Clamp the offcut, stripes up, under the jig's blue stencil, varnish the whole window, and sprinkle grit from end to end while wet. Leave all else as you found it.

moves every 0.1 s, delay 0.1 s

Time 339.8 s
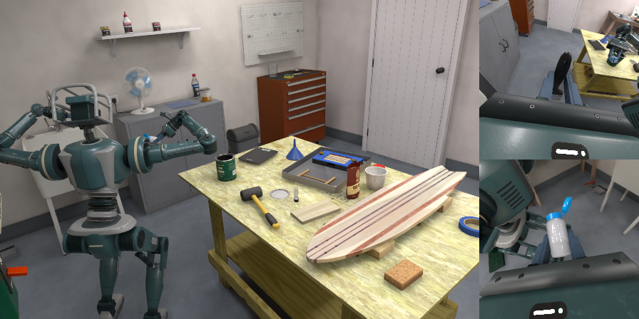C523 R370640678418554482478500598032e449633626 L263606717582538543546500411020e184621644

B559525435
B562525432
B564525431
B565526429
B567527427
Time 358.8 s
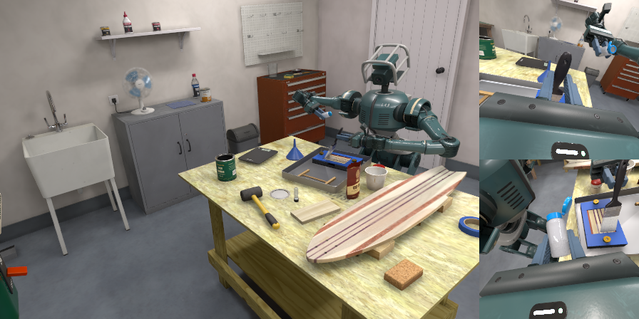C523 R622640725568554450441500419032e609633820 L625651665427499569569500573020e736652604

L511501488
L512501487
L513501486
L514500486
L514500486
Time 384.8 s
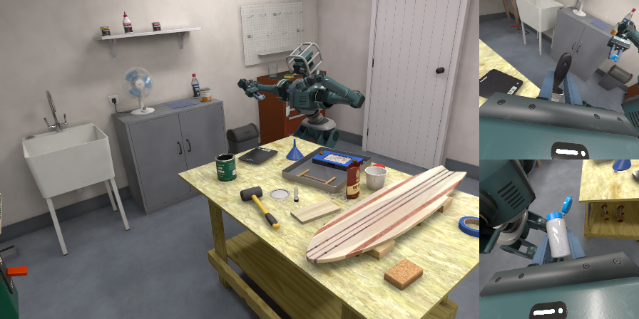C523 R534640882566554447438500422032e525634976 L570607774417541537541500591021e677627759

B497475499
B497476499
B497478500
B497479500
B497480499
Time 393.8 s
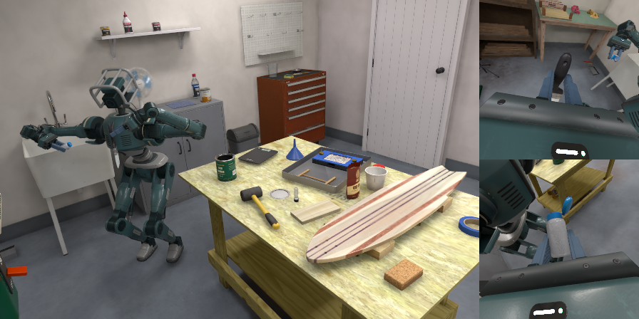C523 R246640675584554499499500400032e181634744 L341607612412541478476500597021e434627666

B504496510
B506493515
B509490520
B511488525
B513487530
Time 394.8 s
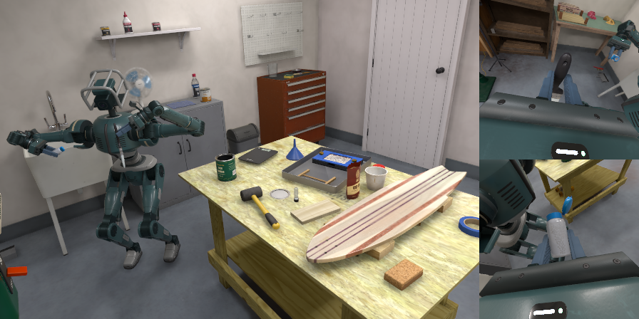C523 R244640654583554514517500401032e167634710 L349607610417541462459500591021e431627680

B524476555
B526474559
B527473563
B529471567
B530470569
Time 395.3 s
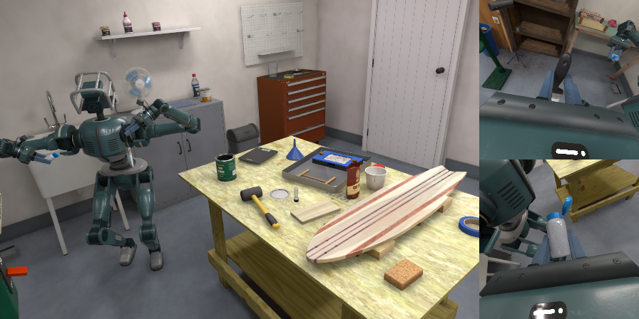C523 R247640627577554534541500409032e159634658 L360607610429541443438500578021e421627700

B532469571
B533468574
B534467576
B535466579
B536466581
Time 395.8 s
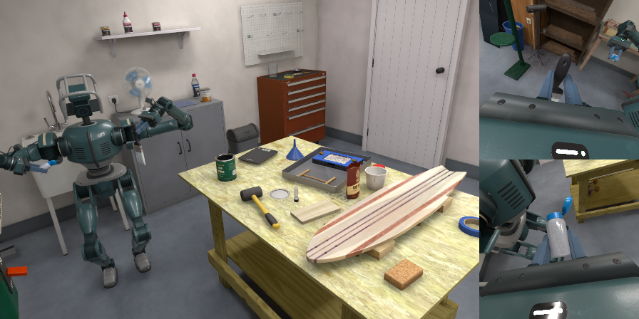C523 R257640601566554553563500422032e163634613 L370607613445541427420500560021e409627714

B536465583
B536465582
B537464583
B538464585
B538464585
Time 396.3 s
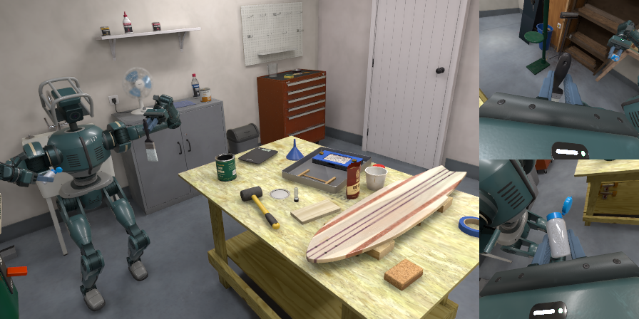C523 R279640573546554571584500446032e185634555 L382607620471541413405500532021e387627728

B537464584
B538464585
B538464584
B537464584
B536465582
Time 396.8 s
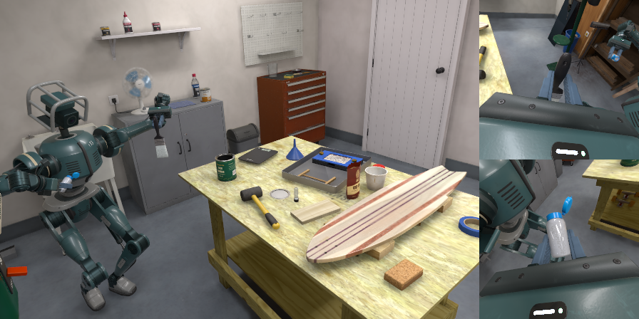C523 R309640553521554582597500476032e226634505 L392607630501541409400500499021e362627734

B535466579
B534467577
B533468576
B533468574
B532469572
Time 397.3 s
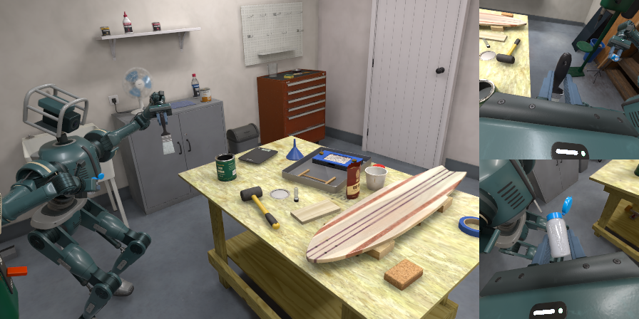C523 R342640544495554584600500506032e278634474 L397607643528541413405500469021e337627732

B530470568
B528472566
B527473562
B526474559
B524476555
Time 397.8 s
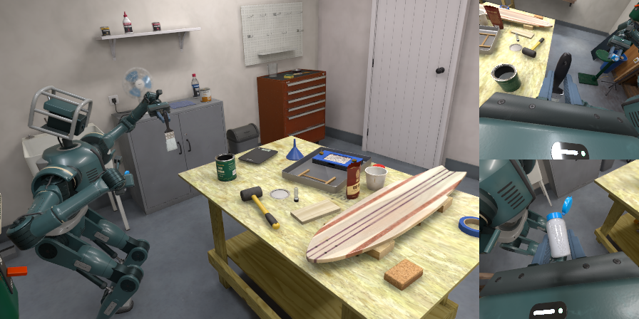C523 R371640544473554580595500532032e327634460 L398607655550541424416500445021e317627725

B521478551
B520479547
B518481542
B516483538
B514485534
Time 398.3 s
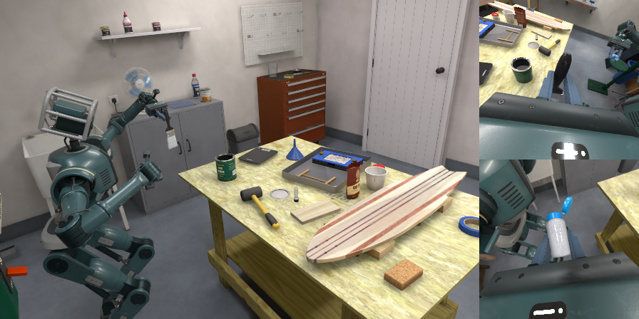C523 R392640549458554573587500550032e365634458 L398607663564541435428500430021e304627716

B512487529
B510489524
B508491519
B506494514
B504496510
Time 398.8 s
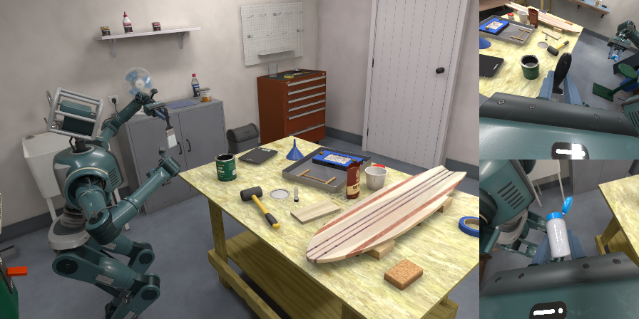C523 R402640553451554568581500558032e385634460 L396607667570541442436500423021e298627710

hold
hold
hold
hold
hold
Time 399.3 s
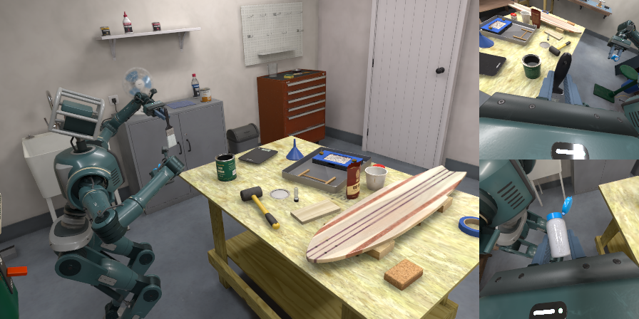C523 R404640554450554568580500560032e388634461 L396607668571541443437500422021e296627710

B501499500
B502497499
B503495499
B505493498
B507490497
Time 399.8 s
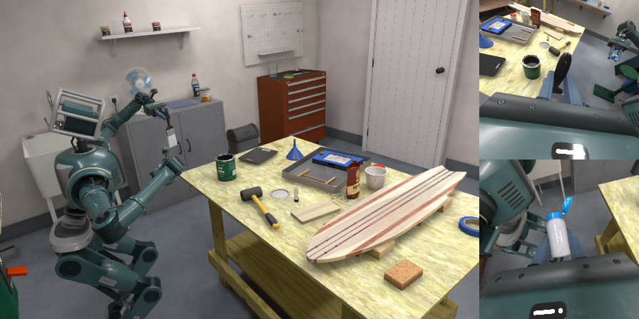C523 R405640553450554568580500560032e389634460 L397607667571541443437500422021e298627709

B509488496
B511486496
B512484496
B513481495
B515479494
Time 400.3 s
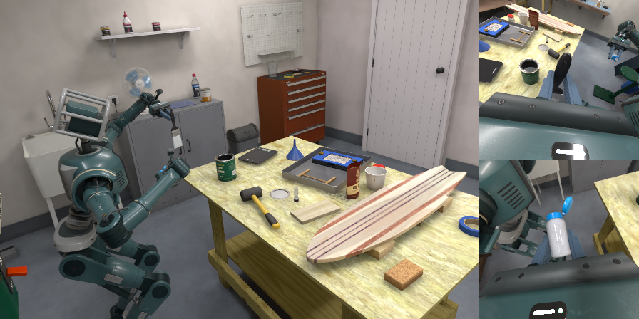C523 R412640548451554568581500558032e395634454 L406607661570541442436500423021e307627704

B516477493
B517475493
B519473493
B520472492
B521470491
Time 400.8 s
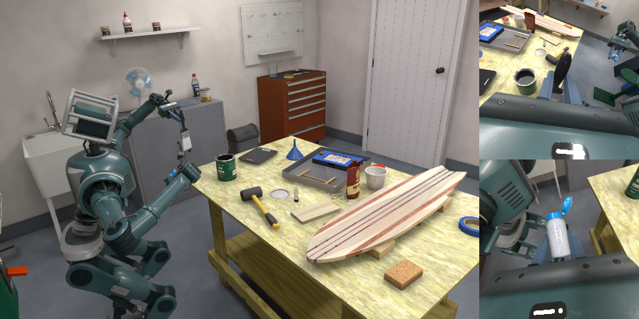C523 R424640536453554570583500556032e405634443 L421607650569541440434500425021e324627696

B522468491
B524467491
B524467490
B525465490
B526464490
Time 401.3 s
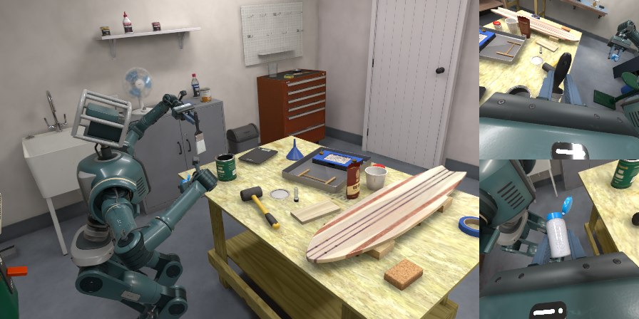C523 R441640520455554571585500553032e418634428 L442607634566541438432500427021e346627683

B527462489
B527462489
B527461489
B527461489
B527461489
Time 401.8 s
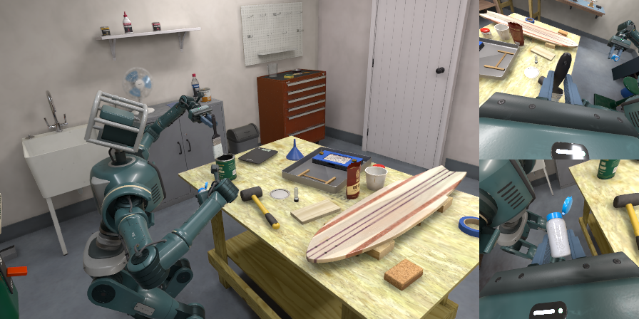C523 R462640498458554573587500549032e436634405 L468607612564541435428500430021e377627664

B528460489
B528460489
B528461489
B528461489
B528461489
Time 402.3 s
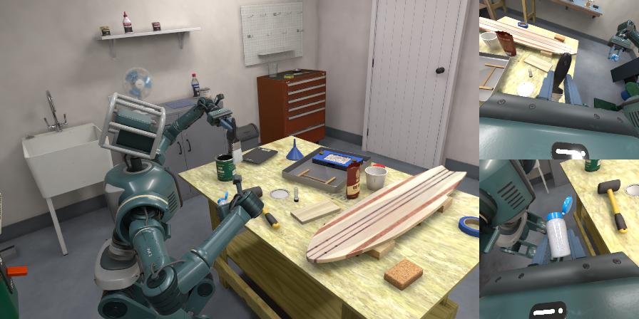C523 R479640479461554575589500546032e448634389 L489607593561541432426500433021e398627650

B528461489
B527462489
B526462489
B526463489
B525465490
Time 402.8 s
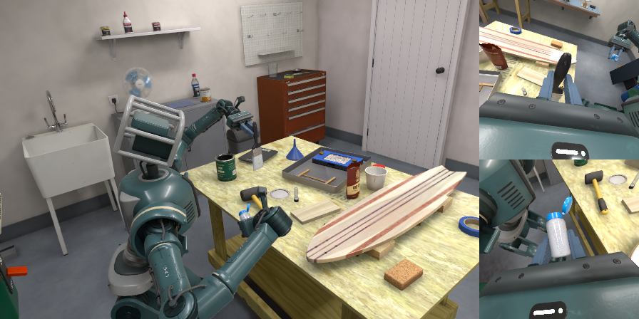C523 R496640458465554576591500542032e462634369 L511607571558541430423500436021e422627631

B524466491
B523467491
B522469491
B521470491
B520471492
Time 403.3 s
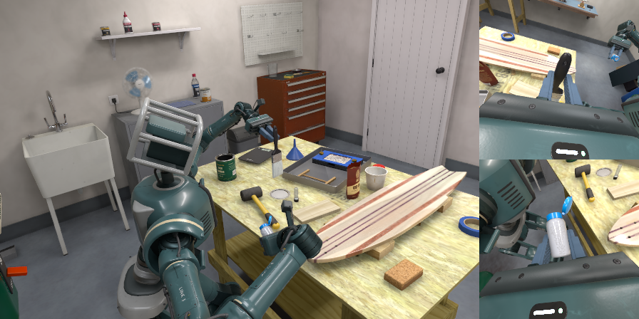C523 R512640436468554578592500539032e475634347 L532607549555541427420500440021e447627611

B519474493
B518476493
B516477493
B515479494
B513482495
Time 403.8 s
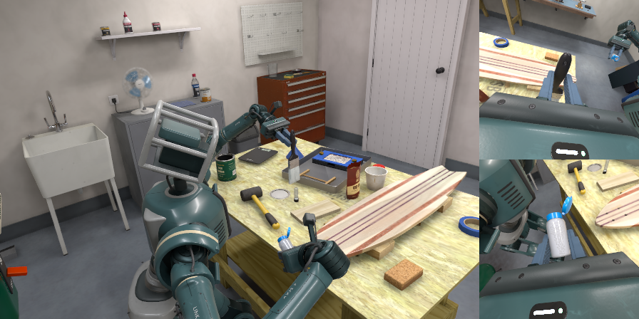C523 R521640423470554579593500536032e481634336 L544607534553541426419500442021e459627601

B512484495
B510486496
B509487497
B507490497
B505492498
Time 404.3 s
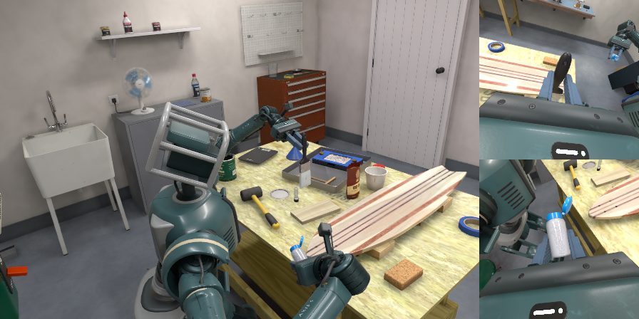C523 R528640413471554579594500535032e487634326 L553607524552541425418500443021e470627591

B504495499
hold
hold
hold
hold
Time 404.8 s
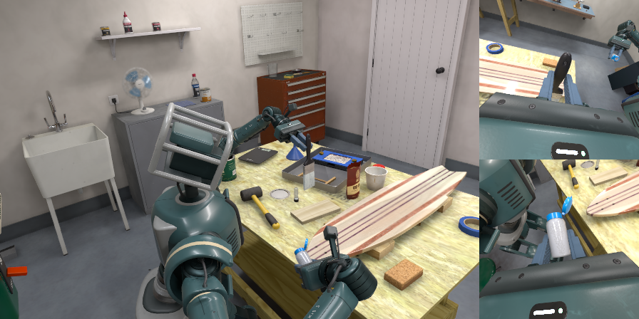C523 R530640411471554579594500534032e488634325 L555607522552541425418500443021e471627590

hold
hold
L500502496503502497500
L501504491507505493500
L503506484512509489500
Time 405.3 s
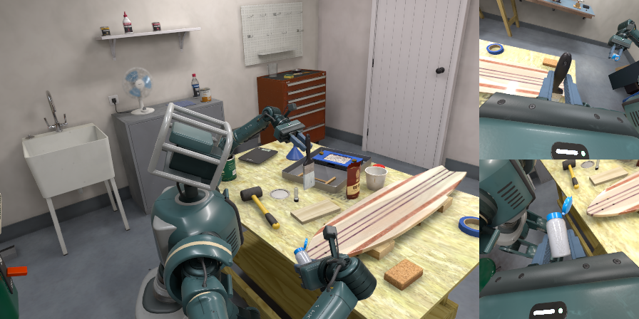C523 R529640411471554579594500534032e488634325 L555607521552542425417503444021e471627590

L503509479516512484500
L504511475519514481500
L504512473520516481500
L504513472521517480500
L504513473520517480500
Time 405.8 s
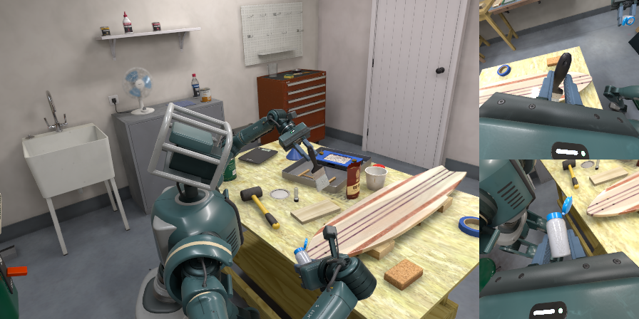C523 R529640411471554579594500534032e488634325 L557612509547552429413541472021e481624587

L504514473520518481500
L504515474520519482500
L504516473520520482500e523491485
L504516473519521482500
L504516473519522482500
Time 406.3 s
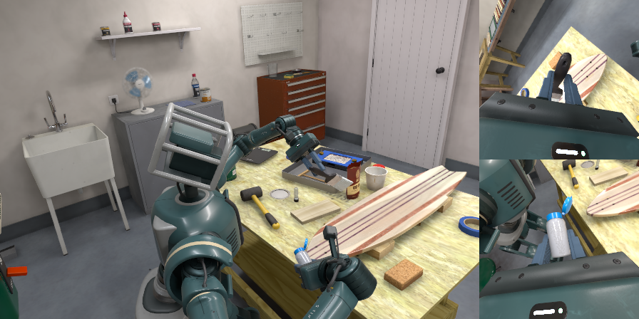C523 R529640411471554579594500534032e488634325 L560620495543563436433570524021e495621581

L505519473519522483500
L504519473518523484500
L503520474518523485500
L504521474518524485500
L504522473517525486500
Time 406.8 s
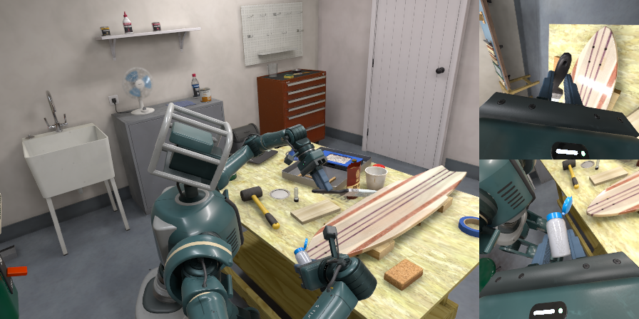C523 R529640411471554579594500534032e488634325 L563631480537574444476566571021e508619571

L504523473517525486500e520497475
L504524473516526486500e519498474
L504524473516527487500e518499473
L504525474516527488500
L504525474515528489500
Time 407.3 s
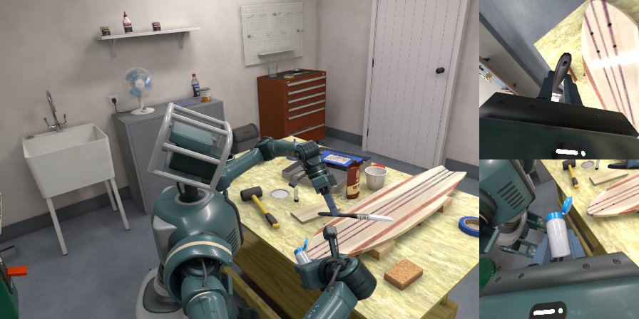C523 R529640411471554579594500534032e488634325 L566644465531583453530538587021e520618557

L504526473515528490500
L504528474514528490500
L503529477513526491500
L502530483509519493500
L502530489505512496500
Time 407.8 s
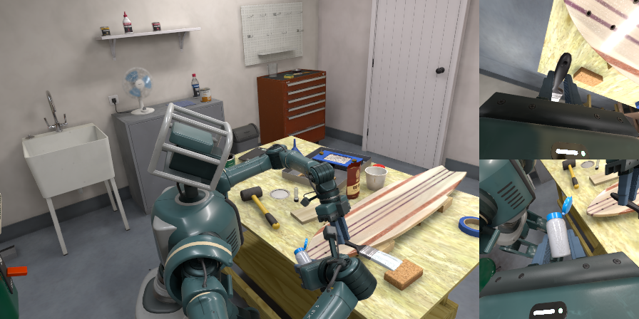C523 R529640411471554579594500534032e488634325 L568659451524590464576506565021e530621540

L501525495503506498500
L500518498
L500510500
hold
hold
